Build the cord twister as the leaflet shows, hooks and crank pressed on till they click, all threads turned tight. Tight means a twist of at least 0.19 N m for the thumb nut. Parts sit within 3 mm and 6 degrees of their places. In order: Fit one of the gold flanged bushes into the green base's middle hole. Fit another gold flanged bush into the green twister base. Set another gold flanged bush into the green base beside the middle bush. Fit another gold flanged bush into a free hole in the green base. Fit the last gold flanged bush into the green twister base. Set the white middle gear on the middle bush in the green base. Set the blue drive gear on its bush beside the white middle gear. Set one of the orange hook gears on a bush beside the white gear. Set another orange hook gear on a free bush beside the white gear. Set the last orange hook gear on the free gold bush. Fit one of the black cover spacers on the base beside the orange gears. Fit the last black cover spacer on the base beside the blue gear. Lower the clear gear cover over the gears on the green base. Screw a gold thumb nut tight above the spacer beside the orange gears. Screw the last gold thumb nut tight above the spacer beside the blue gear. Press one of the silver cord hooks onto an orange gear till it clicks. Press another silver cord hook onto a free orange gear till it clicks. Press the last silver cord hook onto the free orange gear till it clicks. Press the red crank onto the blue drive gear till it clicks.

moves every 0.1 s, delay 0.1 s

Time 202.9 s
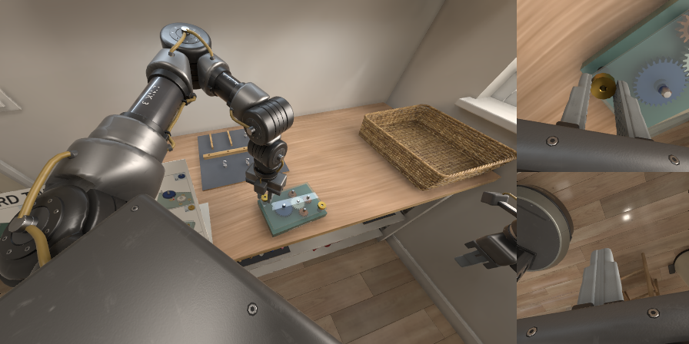C549 R619610279501600501598499518000e642517227 L506624330500600499583499445025e462531364 E533549

L502500501500560500500e503500499
L502500500500561500500
L502500500500562499500
L502500500500561499500e499498500
L502500499500561499500
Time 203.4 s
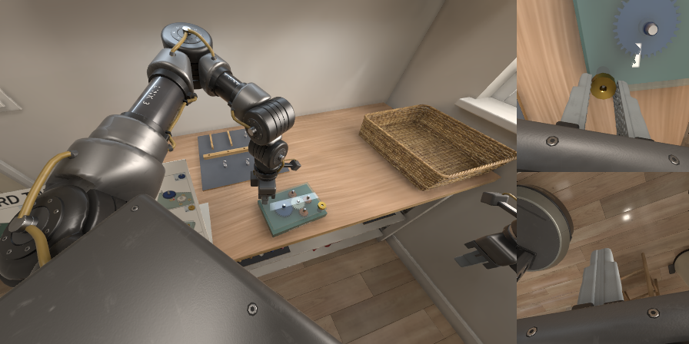C549 R619611279501600500598499518000e642517227 L506624330499600500492500400025e463531364 E533549

L502500499500561500500
L502500499500561500500
L502500499499561500500e501502500
L502500499499561500500
L501500498499561500500e500499500
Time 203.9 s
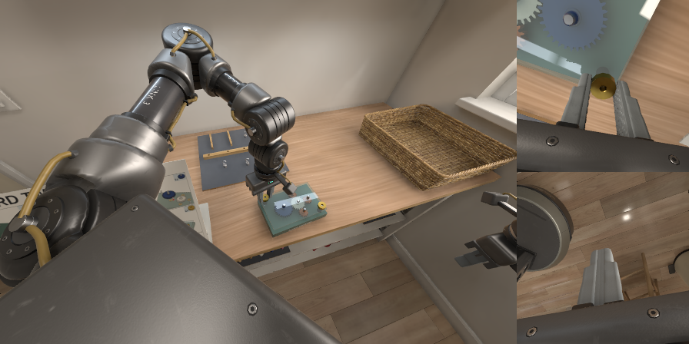C549 R619610279501600500598499518000e642517227 L506624331499600501405500470025e463531364 E533549

L501500498499558500500
L501500498499549500500
L501500498499535500500
L500500498500518500500
L500500498500506500500
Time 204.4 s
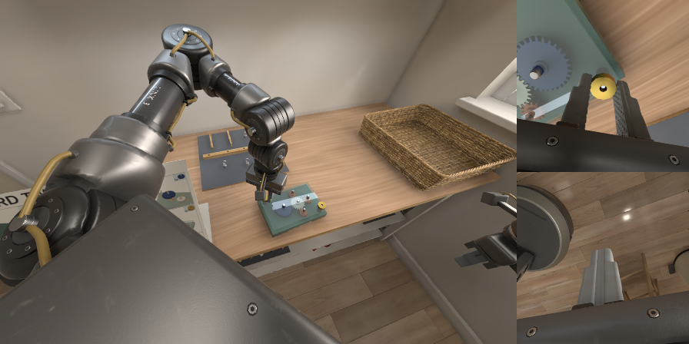C549 R619611279500600500598499518000e642517227 L506624330500600501412500547025e462532364 E533549

hold
hold
L500500498499500500510
L500500498499500500508
hold
hold
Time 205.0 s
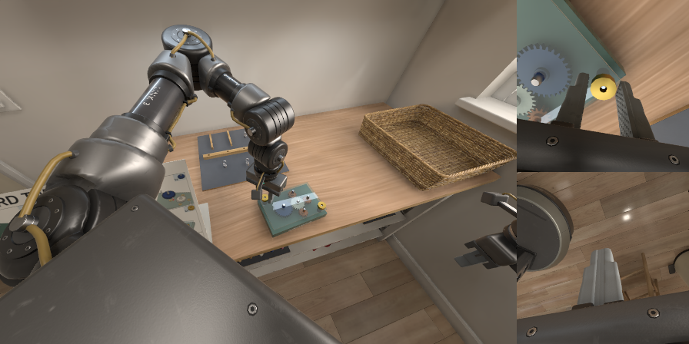C549 R619611279500600500598499518000e642517227 L506624330500600500414500552033e462532364 E533549

L500500500500493500500
L500500500500475500500e501496499
L500500500500458500500
L500499500500447500500
L500500500500442500500
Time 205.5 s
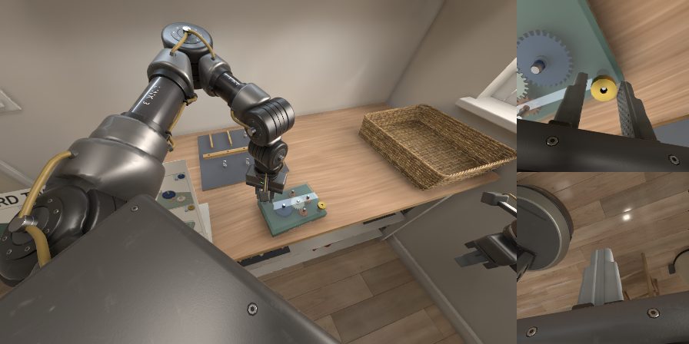C549 R619611279500600500598499518000e642517227 L507624330500600500403500523033e462531364 E533549

L500500500500441500500e500499500
L500500500500440500500
L500500500500439500500
L500500500500440500500e500499500
L500500500500441500500
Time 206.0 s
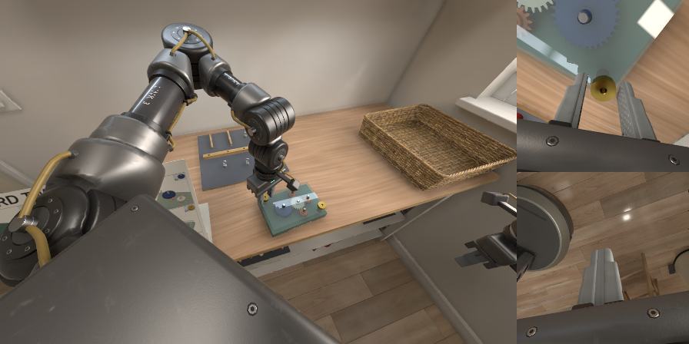C549 R619611279500600500598499518000e642517227 L507624330500600500431500427033e462531364 E533549

L500499500500440500500
L499500500500440500500e500499499
L499500500500440500500
L500500500500440500500
L500500499500440500500
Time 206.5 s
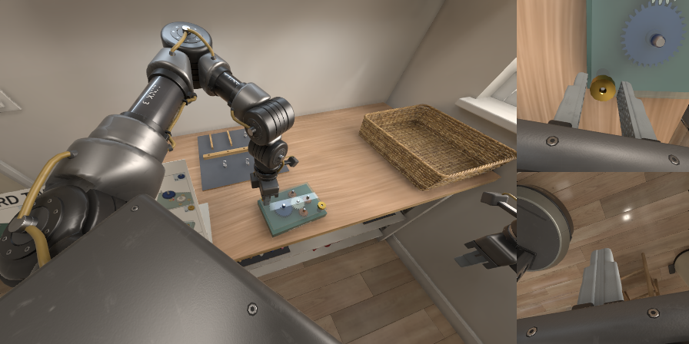C549 R619611279500600500598499518000e642517227 L506624330500600500530500405033e462531364 E533549

L500500500500440500500e501498499
L500500500500441500500
L500499500500440500500
L500500499500439500500e502498499
L500500500500440500500
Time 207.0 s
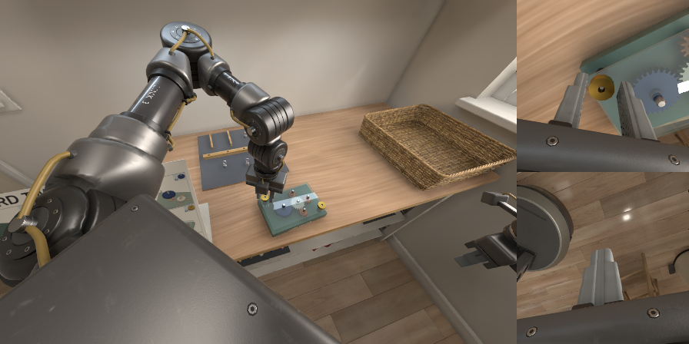C549 R619611279500600500598499518000e642517227 L507624330501600500598499479033e462531364 E533549

L500500500500440500500
L500500500500440500500
L500500500500440500500e502498499
L500500500500441500500
L500500500500445500500
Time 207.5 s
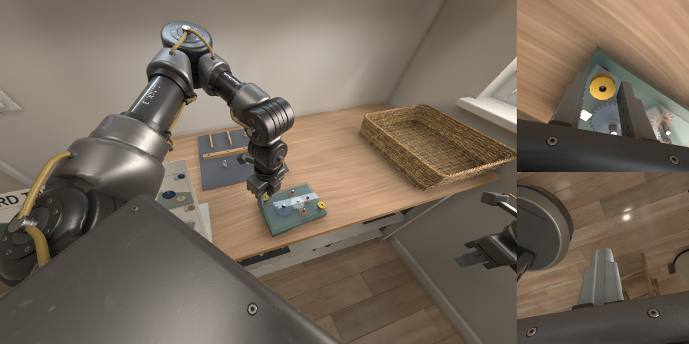C549 R619611279500600500598499518000e642517227 L507624330501600500566499575033e462530363 E533549

L500500500500456500500
L500500500500470500500
L500500500499483500500
L500500500499492500480
L500500500500497500500
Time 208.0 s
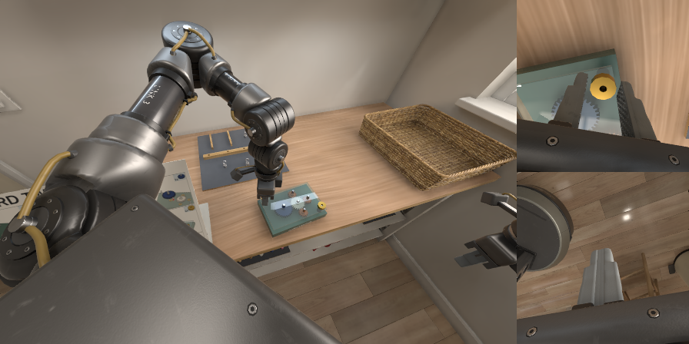C549 R619611279500600500598499518000e642517227 L507624330500600500505500600033e463530363 E533549

hold
hold
L499500500500506500500e500496499
L499500500500521500500
L499500500500537500500
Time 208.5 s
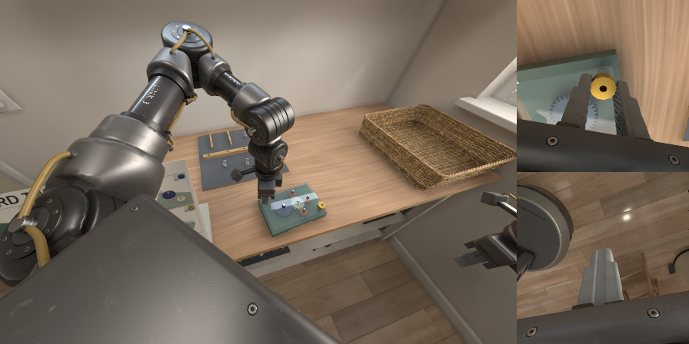C549 R619611279500600500598499518000e642517227 L507624330500600500504500600024e462530363 E533549

L500500500500549500500
L500500500500555500500
L500500500500558500500e500498500
L500500500500559500500
L500500501500558500500
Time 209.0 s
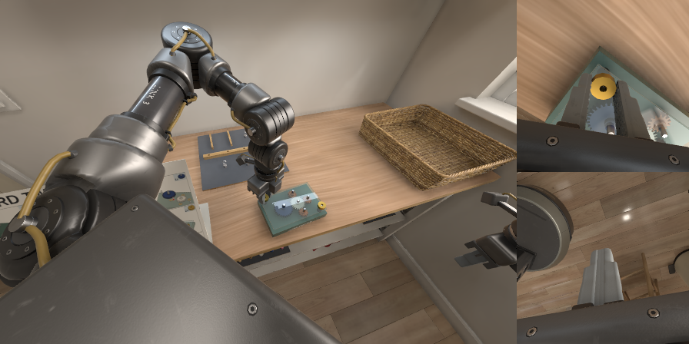C549 R619611279500600501598499518000e642517227 L507624330500600500577500564024e463530364 E533549

L500500501500558500500
L500500501500558500500e500499500
L501500501500558500500
L501500501500558500500
L501500501500559500500
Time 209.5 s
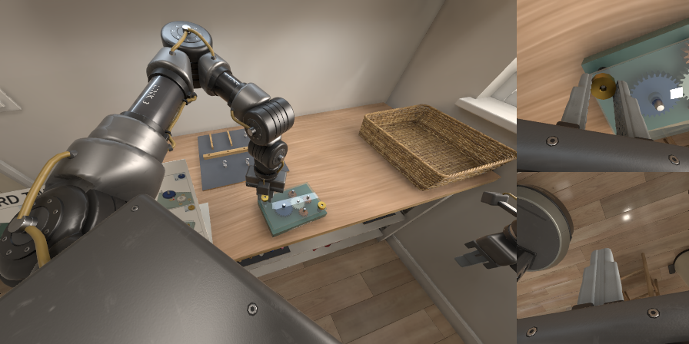C549 R619610279501600501598499518000e642517227 L506624330500600500591500458024e462531364 E533549

L502500501500559500500e501499500
L502500501500558499500
L502500500500558499500
L502500500500558499500e500500500
L502500500500558499500
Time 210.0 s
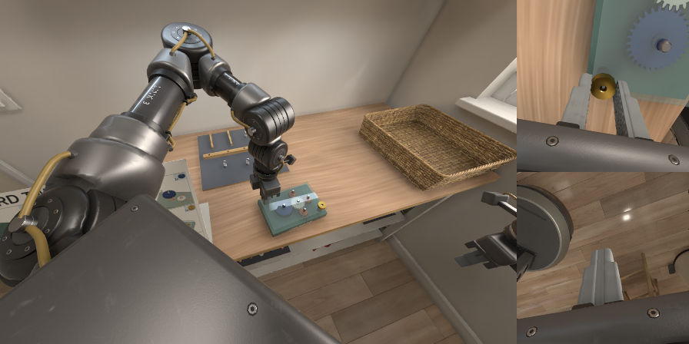C549 R619610279501600501598499518000e642517227 L506624330499600500521500402024e463531364 E533549

L502500500500556500500
L502500499500553500500e500500501
L502500499499548500500
L502500499499542500500
L502500499499535500500
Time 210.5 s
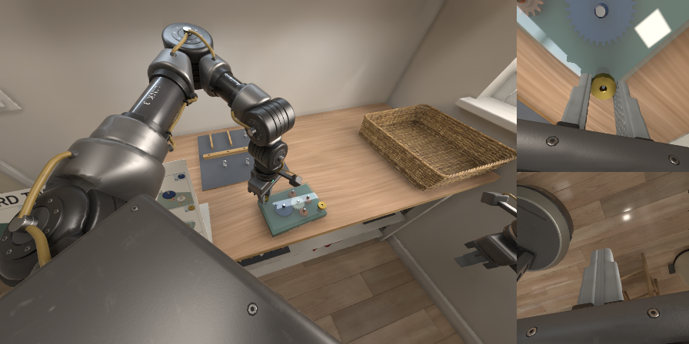C549 R619611279501600500598499518000e642517227 L506625330499600500428500431024e463531364 E533549

L502500499499527499500
L501500499500519499500e500497499
L501500500500513500500
L500500500500508500500
hold
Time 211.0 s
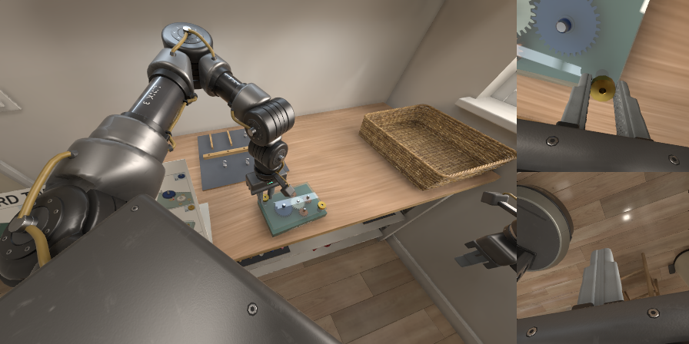C549 R619610279501600501598499518000e642517227 L507624330500600500408500460024e463531364 E533549

hold
hold
L500500501500501500510
L500500501500501500509
hold
hold
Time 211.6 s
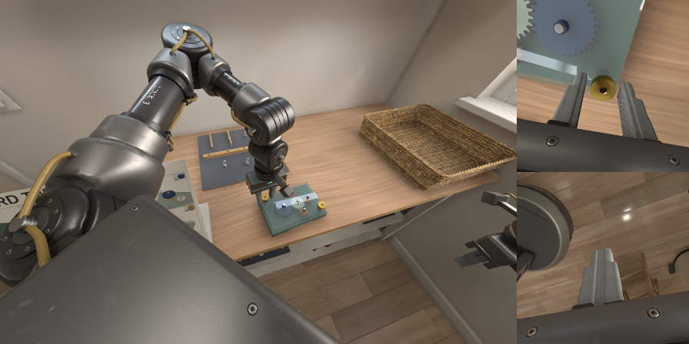C549 R619610279500600501598499518000e642517227 L506624330500600500407500463034e462531364 E533549

L500500499
hold
hold
hold
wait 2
L500492500500500500496
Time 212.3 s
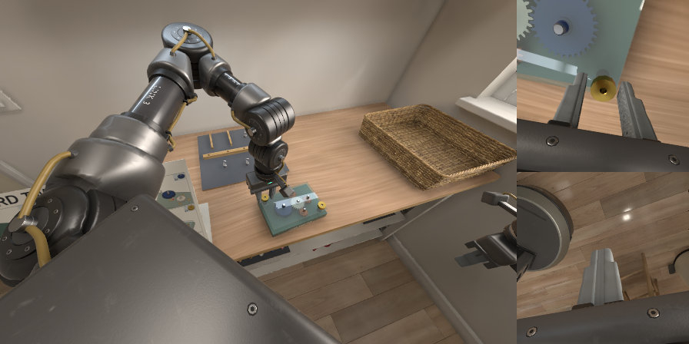C549 R619610279500600500598499518000e642517227 L506624330500600500407500464033e463531364 E533549

L500482500
L499467502500498500500e492463490
L498459506501494500500e485455488
L492468522500481500500e472471492
L486486539500468500500
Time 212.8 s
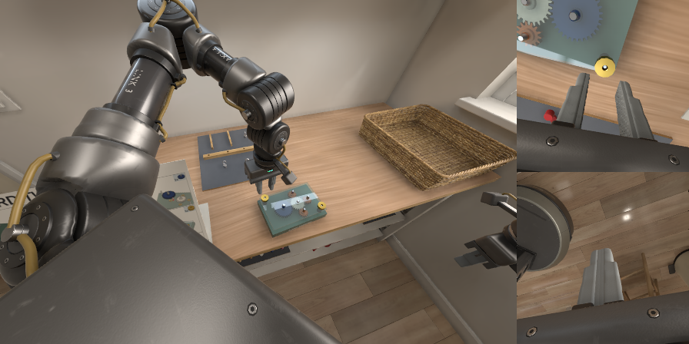C549 R619611279500600501598500518000e642517227 L506611332500600501409500458029e459519361 E533549

L482497551500460500500
L481501553500458500500
L482501551500459500500
L483500549500459500500
L483500550501458500500e483498497
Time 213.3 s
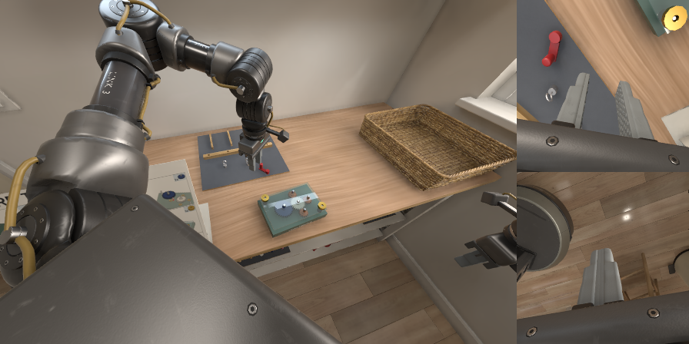C549 R619611279500600501598499518000e642517227 L496609359500600499464499407029e438522361 E533549

L483501550501459500500e489496497
L484503547501463500500e493501499
L487509539500469500500e496508502
L492521524501481500500e501515505
L497531509501492501500e502524508
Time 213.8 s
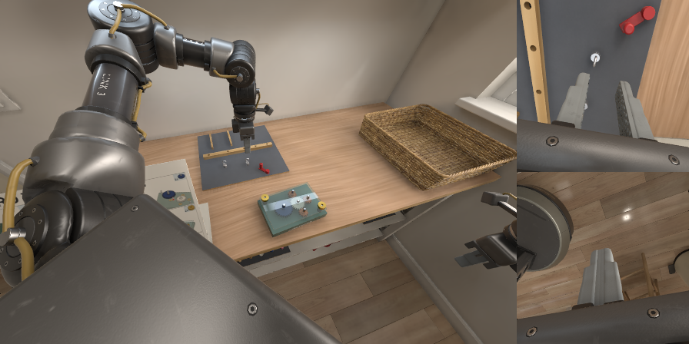C549 R619610279501600501598499518000e642517227 L489613380500600499522499402029e435523361 E533549

L500530500e502523507
L500523499e501515504
L500512500
hold
hold
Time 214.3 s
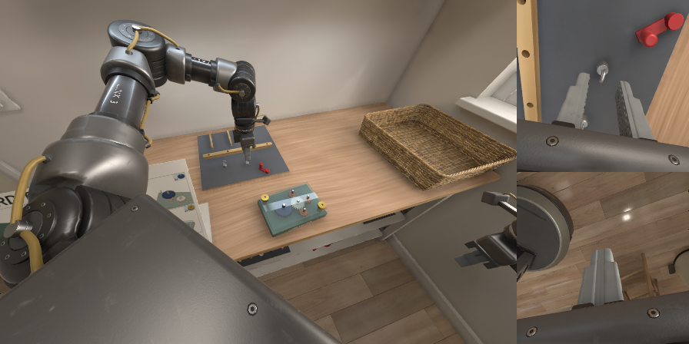C549 R619610279500600501598499518000e642517227 L489623380499600500523500403029e436530363 E533549

hold
hold
L500503500500505499500
L500508500500508499500
L499517500500506500500
L500524500
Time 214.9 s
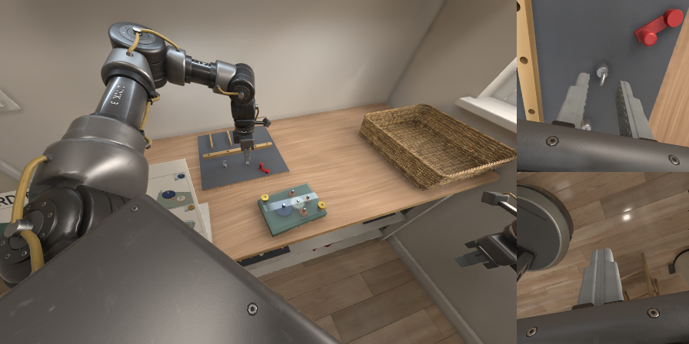C549 R619610279500600501598499518000e642517227 L489625380500600500516500401029e435531364 E533549

L500525500500501500500
L500521500
L500512500
hold
hold
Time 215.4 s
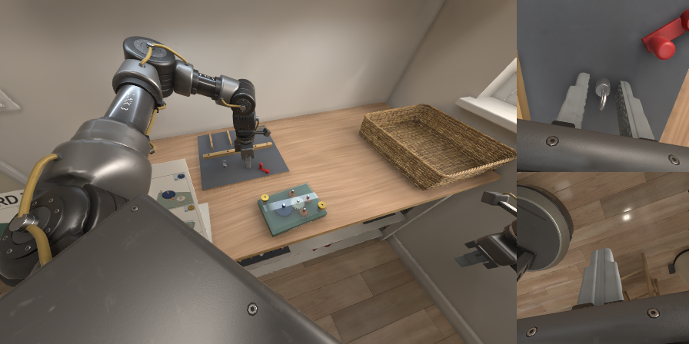C549 R619610279500600500598499518000e642517227 L489635380500600500515500401029e437537365 E533549

L500499500500500500477
hold
L500500500
hold
hold
hold
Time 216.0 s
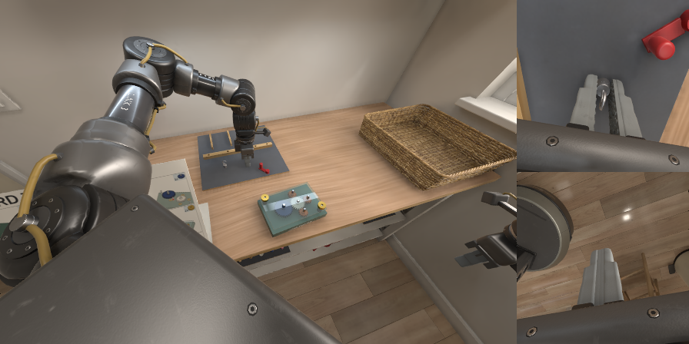C549 R619610279500600500598499518000e642517227 L489635380500600500515500401014e437537365 E533549

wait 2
L500492500
L500483500
L501467498500501500500
L505456493500503500500
L517460479500511500500e508473495
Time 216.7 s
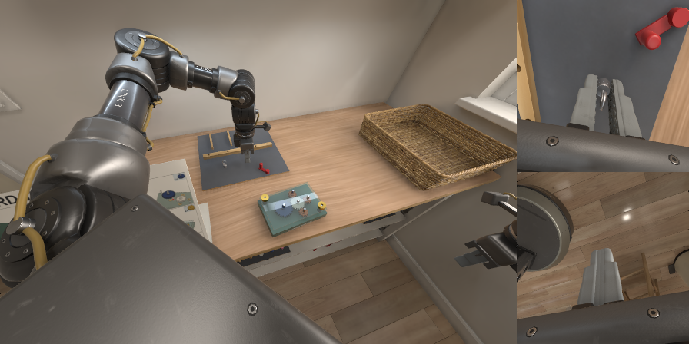C549 R619610279500600500598499518000e642517227 L489626380500600500514500401014e436533364 E533549

L529475464500519501500e522478497
L537489454500524501500e533485499
L540497451500525500500e538491499
L540500450499526500500e544493498
L540500450499527500500e547494496
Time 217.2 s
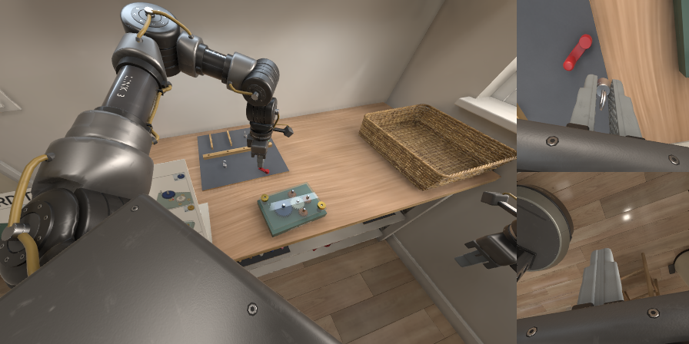C549 R619611279500600500598499518000e642517227 L507617358500600501474500404014e451523362 E533549

L540500450499527500500e549495494
L540500450499526500500e551496491
L540500450499526500500e553495487
L540500451500526500500
L537502453500524499500
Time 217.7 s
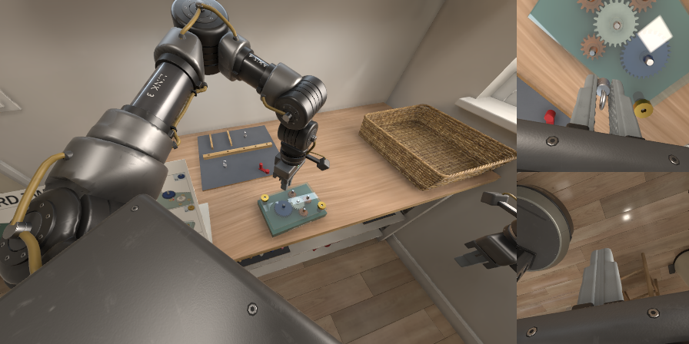C549 R619611279500600500598499518000e642517227 L526617335499600500436500423014e473521358 E533549

L533504458500522499500
L522508472499515500500
L512511486499508500500
L504509495
hold
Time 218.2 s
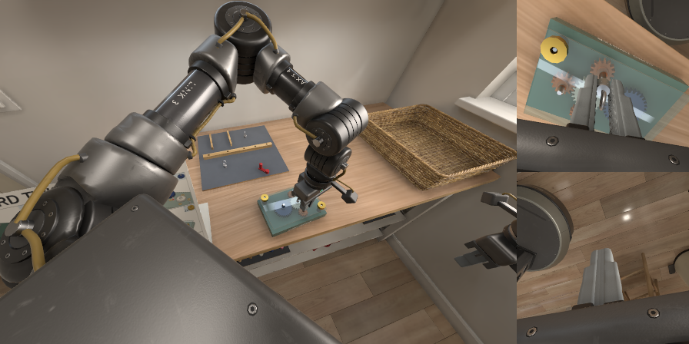C549 R619611279500600501598500518000e642517227 L538620320499600500417499444014e493523351 E533549

hold
hold
hold
L500503501
L499507501
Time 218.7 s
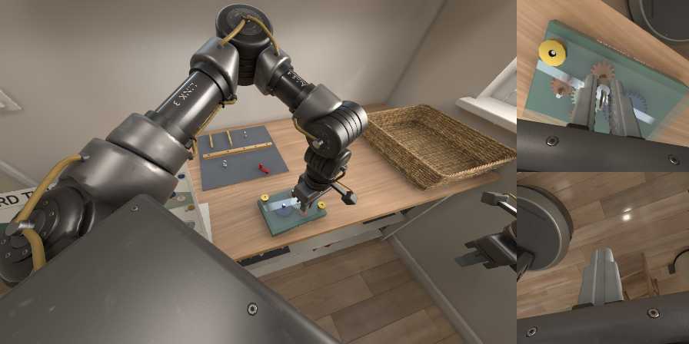C549 R619611279500600501598499518000e642517227 L538621320500600500417500444014e493524351 E533549

L499509500
L500510500
L500510500
L500509500
L500510500
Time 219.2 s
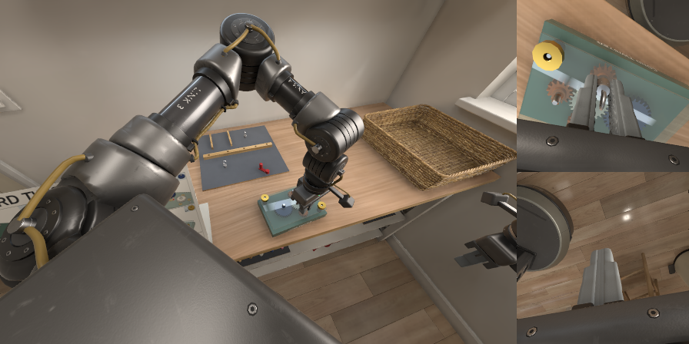C549 R619611279501600501598499518000e642517228 L538625320500600500418500443014e494527352 E533549

L500511500500500500500
L500510500
L500506500
L500501500
L500496500
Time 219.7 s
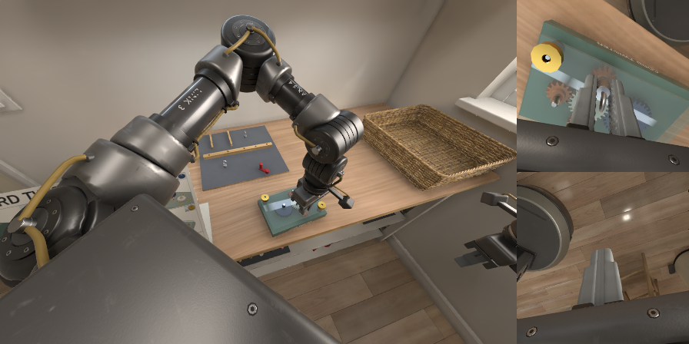C549 R619611279500600501598499518000e642517227 L538625320500600500418500443014e495527352 E533549

L500495500
hold
hold
L500499499
hold
hold
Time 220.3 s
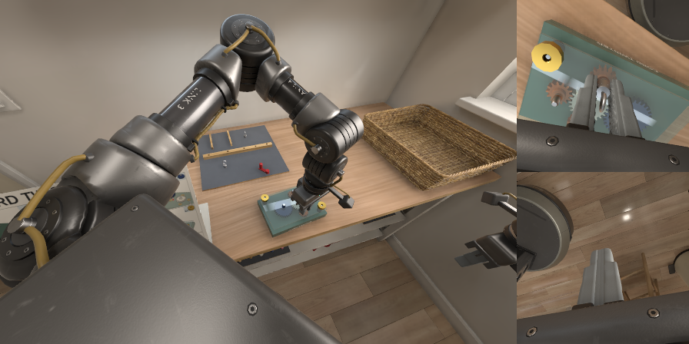C549 R619610279500600500598499518000e642517227 L538625320500600500418500443014e494527352 E533549

hold
L500500500
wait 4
L500500500500500500513
hold
hold
hold
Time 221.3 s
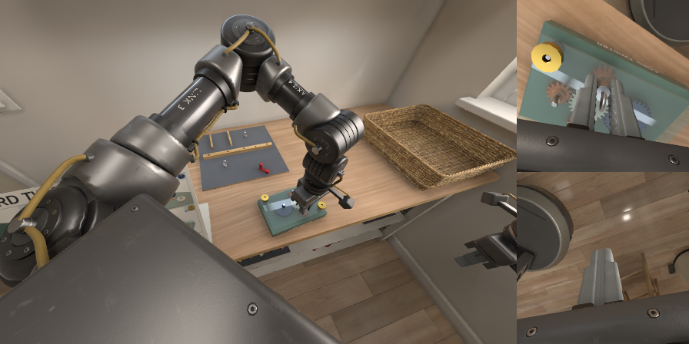C549 R619611279500600500598499518000e642517227 L538625320500600500418500443025e495527352 E533549

hold
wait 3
L499489500500500500503
L499477500
L499460501
L494452504500497500500
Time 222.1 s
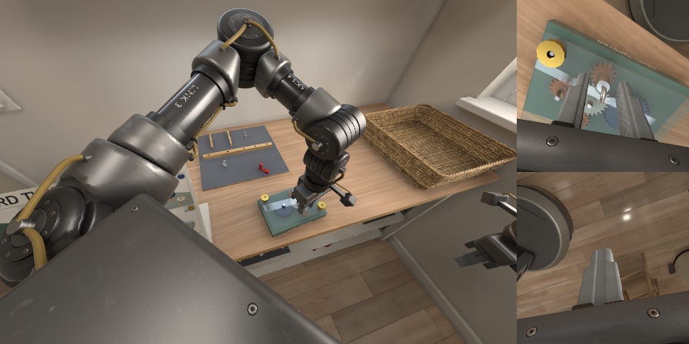C549 R619611279500600500598500518000e642517227 L538619320500600500418500443030e492521351 E533549

L477463518500488500500
L458484533500478500500
L447498542500473500500e438499521
L445500544500472500500
L445500543500472501500
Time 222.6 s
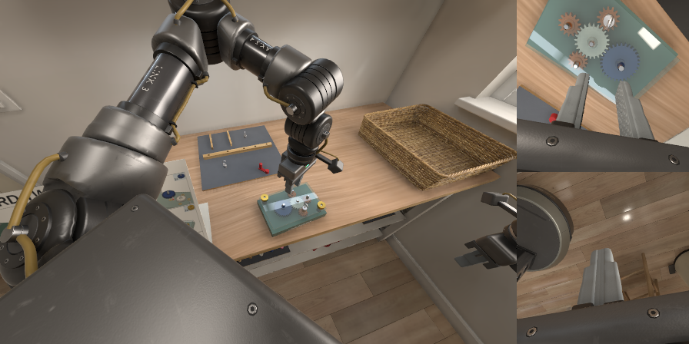C549 R619611279500600500598500518000e642517227 L521607333501600500438501421030e466515358 E533549

L447500541500472501500
L447500541500472501500e436503503
L446500542500472500500e438498496
L446500543500472500500e441500493
L446500542500472501500
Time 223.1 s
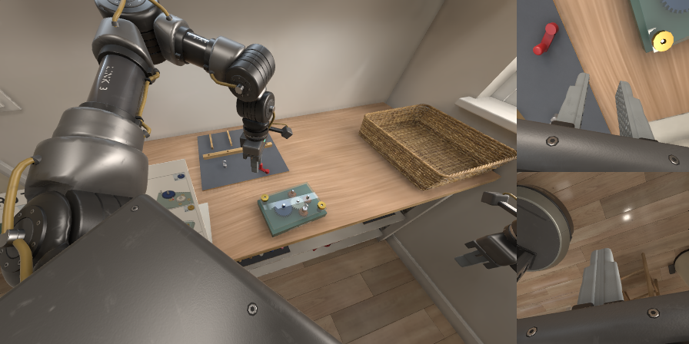C549 R619611279500600501598500518000e642517227 L497607352500600500478500402030e439517359 E533549

L447500542500472501500
L448501541501472501500
L455505536501476500500
L464513528501482500500e476512494
L480525516501490501500e491512500
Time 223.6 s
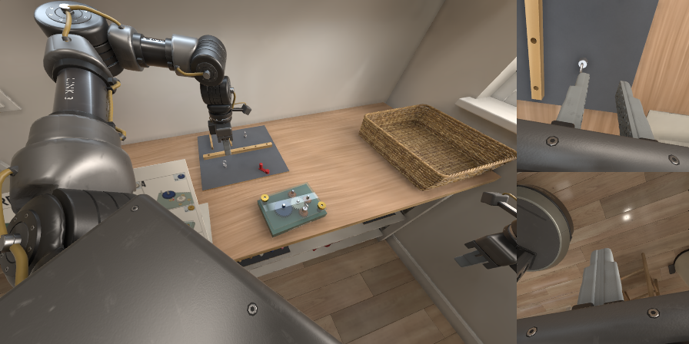C549 R619611279500600501598499518000e642517227 L469608374501600499529499404030e412524355 E533549

L493534506e500516505
L501533500e503520507
L502525500e503517506
L500513500
L499504500
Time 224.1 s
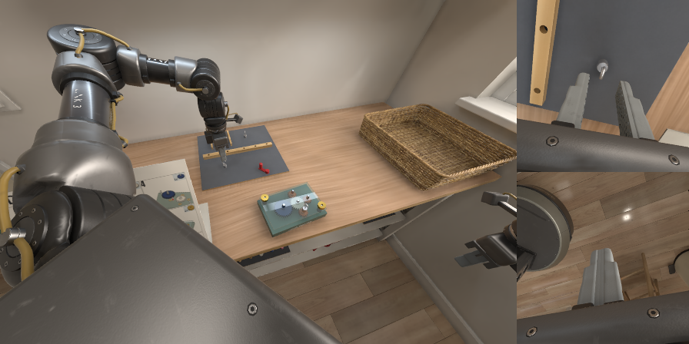C549 R619611279500600500598500518000e642517227 L465622377500600500535500406030e412531357 E533549

hold
L501499500
hold
hold
L500505500500503500500
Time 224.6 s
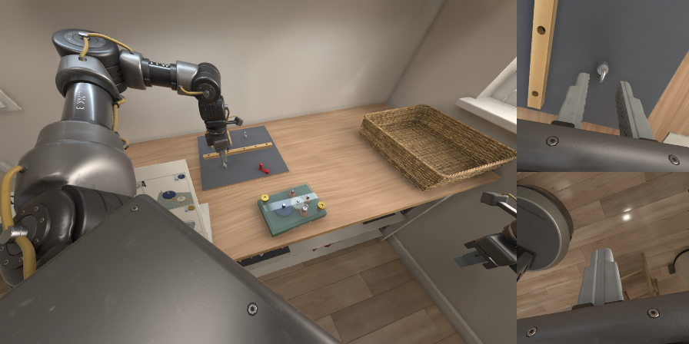C549 R619611279500600500598499518000e642517227 L465623377500600500535500406030e412532357 E533549

L500510500500505500500
L500518500
L500523501
L500524500
L500520500
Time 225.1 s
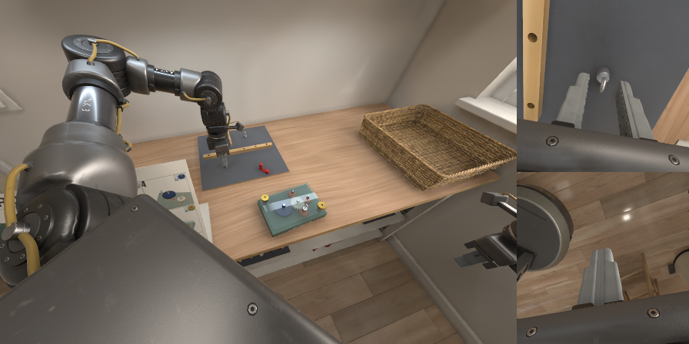C549 R619611279500600501598499518000e642517227 L465631377500600500531500405030e414537359 E533549

L500511500
hold
hold
L500500499500501500477
hold
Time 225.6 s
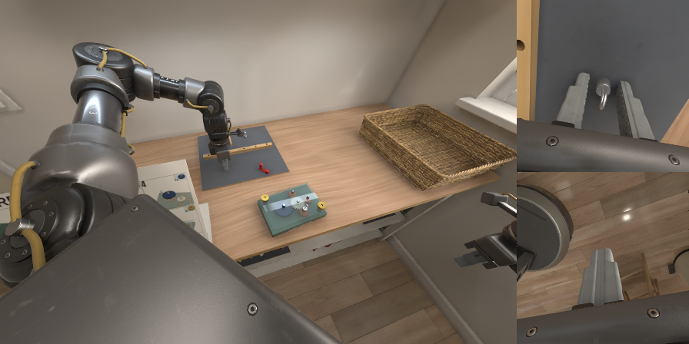C549 R619611279500600501598499518000e642517227 L465635377500600500530500405030e414538359 E533549

L500500500
hold
hold
hold
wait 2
L500492500
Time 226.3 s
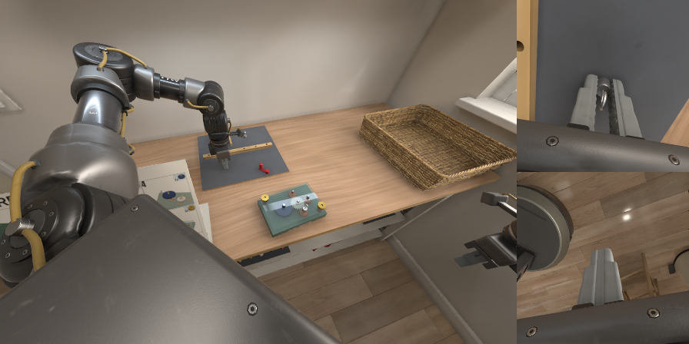C549 R619611279500600500598499518000e642517227 L465635377500600500530500405014e414538359 E533549

L500483500500499500500
L503467498500497500500
L509458494500493500500
L525467485500481500500
L540484475499468500500
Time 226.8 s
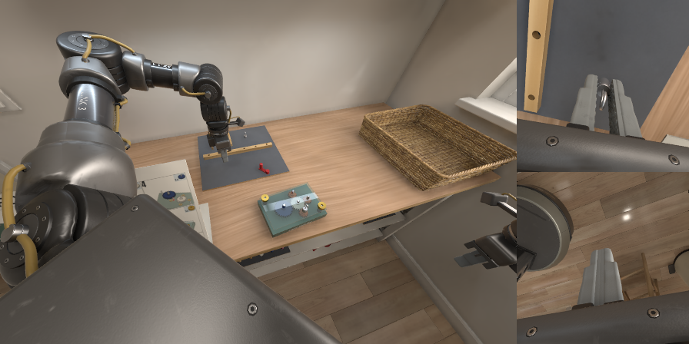C549 R619611279501600500598499518000e642517227 L468621376500600501537501407014e413533358 E533549

L550496470499460500500
L552499469500458500500
L552500469500458500500e550495510
L551500469500458499500e552495507
L551500468500457499500e555495504
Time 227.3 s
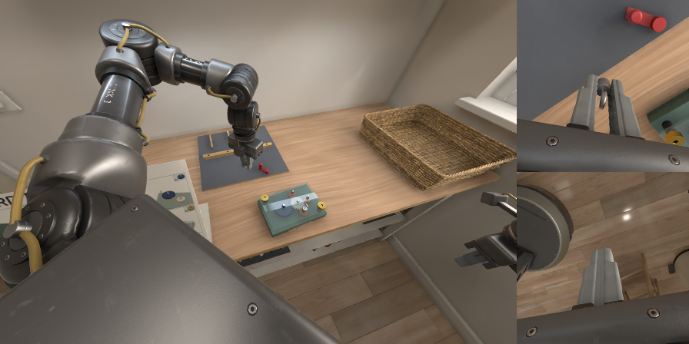C549 R619611279501600500598499518000e642517227 L495619359500600500591500459014e439529363 E533549

L552499468500457500500e559489499
L551500469499457500500e559489495
L551500470500458500500e556494493
L548500471500460499500e551501492
L542500473500464499500e546504491
